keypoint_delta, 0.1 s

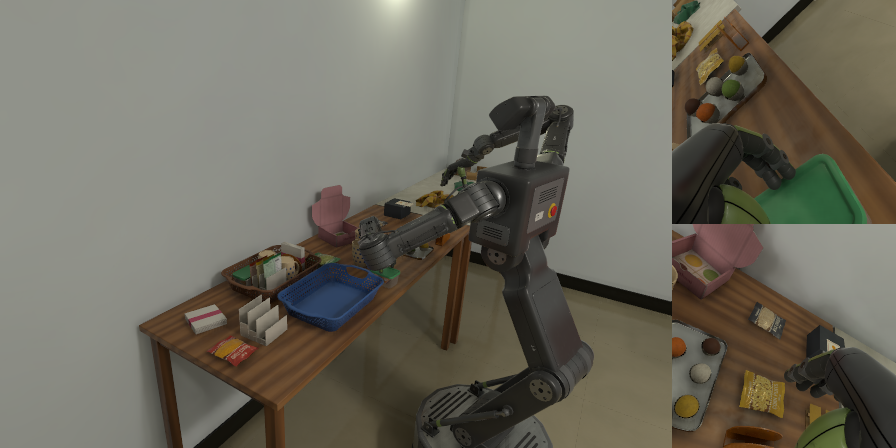R 522 515 1813, 0 100 0, -66 0 75, 96, tips 15 -12 123, 21 106 124, 4 106 125, -13 107 122, -28 104 102. L 210 758 1513, -1 100 1, -63 0 -77, 48, tips 15 -15 124, 24 -78 125, 6 -78 125, -10 -40 66, -21 -39 60. Base. Camera 830, 1 36 93, 100 -2 0

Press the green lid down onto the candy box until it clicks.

R500500500 L500507500503499503498500496t500500500i500500500m500500500r500500500l500500500 B500500500
